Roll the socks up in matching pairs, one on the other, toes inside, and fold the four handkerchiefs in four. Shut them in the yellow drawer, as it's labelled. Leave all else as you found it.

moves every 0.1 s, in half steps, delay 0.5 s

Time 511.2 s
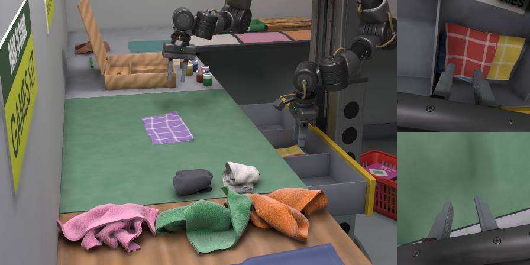C520 R482638769486599497402486483036e537592822 L577662682496599513483486598030e641584701

L501496504497500501500
hold
hold
hold
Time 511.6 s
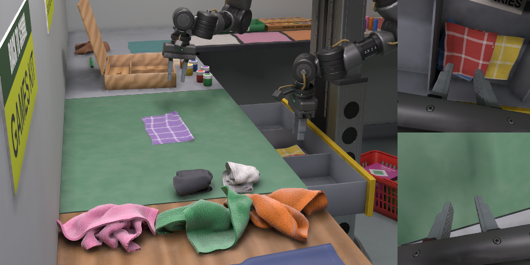C520 R482638769486599497402486483036e537592822 L577659684496600506483493598034e651581689

L494490500497500501504
L489480501496500505506
L480466502494500506500
L475458504493498508508
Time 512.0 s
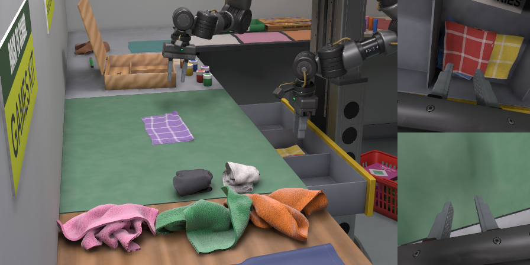C520 R482638769486599497402486483036e537592822 L578659685496600505483495598034e653580682

L473454505490498509500
L473458505490500509500
L477458500491500508500e363486332
L472462501492498506500
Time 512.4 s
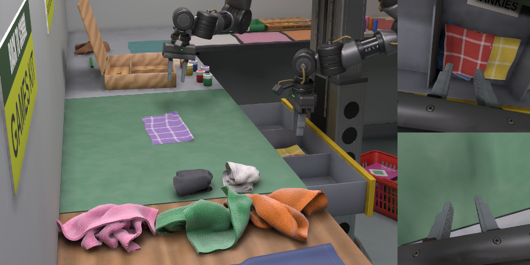C520 R482638769486599497402486483036e537592822 L576656685494600503483496598040e653579678

L464464511494498506504
L454474516
L444482517502500501503
L431490516504498499500
